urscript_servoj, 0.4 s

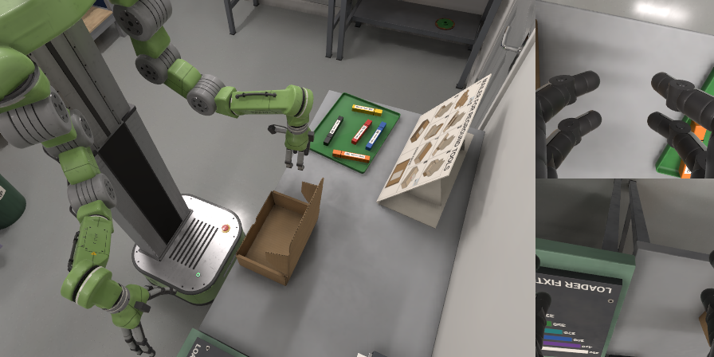R joints 42 -30 68 78 140 137 -13, 392 -410 949, 23 6 -97, -24 97 0, 126, tips 19 -74 147, 18 74 147, -18 74 147, -18 -74 147. L joints 1 -6 53 64 57 -143 -26, 509 204 915, 0 0 -100, -15 99 0, 40, tips 19 28 147, 18 -28 147, -18 -27 147, -18 28 147. Torso joints 762. Base. Camera 816 -459 1900, -31 47 -83, 90 44 -9
servoj([0.7326, -0.5239, 1.1911, 1.3574, 2.4451, 2.3957, -0.2313]) # right
rq_move(0) # right
set_thumb([0.019, -0.074, 0.147]) # right
set_index([0.018, 0.074, 0.147]) # right
set_middle([-0.018, 0.074, 0.147]) # right
set_ring([-0.018, -0.074, 0.147]) # right
servoj([0.0176, -0.1066, 0.9242, 1.1158, 0.9888, -2.5045, -0.4454]) # left
rq_move(175) # left
set_thumb([0.019, 0.028, 0.147]) # left
set_index([0.018, -0.028, 0.147]) # left
set_middle([-0.018, -0.027, 0.147]) # left
set_ring([-0.018, 0.028, 0.147]) # left
set_torso([0.762])
set_base([0.000, 0.000, 0.0000])

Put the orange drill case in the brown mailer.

servoj([0.7117, -0.5319, 1.1936, 1.3687, 2.4350, 2.3963, -0.2146]) # right
set_thumb([0.019, -0.074, 0.146]) # right
servoj([0.0331, -0.0916, 0.9086, 1.1089, 0.9881, -2.4950, -0.4657]) # left
rq_move(174) # left
set_thumb([0.018, 0.028, 0.147]) # left
set_index([0.018, -0.027, 0.147]) # left
set_base([0.020, 0.032, -0.0001])
